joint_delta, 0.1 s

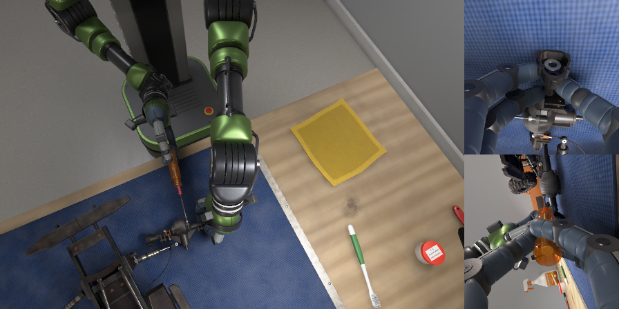R joints -22 -14 104 -139 -46 -45, 579 -156 59, 98 -15 -12, -10 12 -99, 1, tips 0 -10 144, 12 -1 143, -12 17 145. L joints -24 60 32 4 -56 -158, 745 -137 28, -15 -28 -95, 98 -14 -12, 9, tips 0 20 144, 12 -9 144, -12 -3 145. Torso joints 546. Camera 847 -165 722, -30 21 -93, 44 90 6

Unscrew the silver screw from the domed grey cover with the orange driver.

R523486511402571485499t500528483i500496498m500460473 L500500498501501497491t500467483i500535474m500521487
